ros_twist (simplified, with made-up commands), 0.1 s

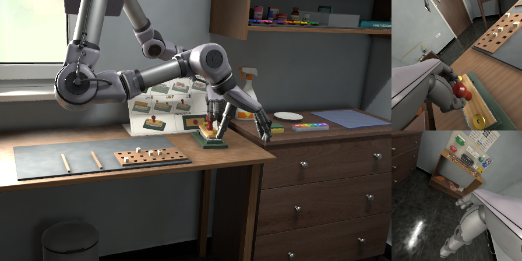R 385 -348 1072, 0 0 -100, 100 0 0, 96, tips 15 -12 123, 26 105 124, 5 106 125, -16 106 122, -40 102 103. L 451 407 915, -1 1 -100, -8 100 1, 35, tips 15 -22 124, 23 -73 125, 5 -72 125, -12 -42 56, -28 -39 51. Base. Camera 81 -1423 1413, 16 94 -29, 99 -15 6

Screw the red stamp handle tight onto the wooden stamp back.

right_twist: {linear: {x: 0.000, y: 0.000, z: 0.000}, angular: {x: 0.00, y: 0.00, z: 0.00}}
right_gripper: {position: 0.096}
right_thumb: {thumb_x: 0.000, thumb_y: 0.000, thumb_z: 0.000}
right_index: {index_x: 0.000, index_y: 0.000, index_z: 0.000}
right_middle: {middle_x: 0.000, middle_y: 0.000, middle_z: 0.000}
right_ring: {ring_x: 0.000, ring_y: 0.000, ring_z: 0.000}
right_little: {little_x: 0.000, little_y: 0.000, little_z: 0.000}
left_twist: {linear: {x: -0.004, y: -0.004, z: -0.004}, angular: {x: 0.01, y: 0.06, z: 2.19}}
left_gripper: {position: 0.038}
left_thumb: {thumb_x: 0.000, thumb_y: 0.000, thumb_z: 0.000}
left_index: {index_x: 0.000, index_y: 0.000, index_z: 0.000}
left_middle: {middle_x: 0.000, middle_y: 0.000, middle_z: 0.000}
left_ring: {ring_x: 0.000, ring_y: 0.000, ring_z: 0.000}
left_little: {little_x: 0.000, little_y: 0.000, little_z: 0.000}
cmd_vel: {linear: {x: 0.000, y: 0.000}, angular: {z: 0.00}}
